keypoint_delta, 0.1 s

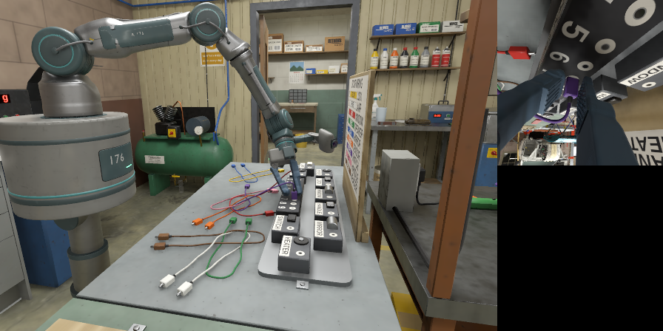R 142 312 864, 16 78 -61, 98 -16 5, 20. Base. Camera 1237, 0 25 97, 100 2 0

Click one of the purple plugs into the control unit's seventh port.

R502501499496502501496503501 B500500500
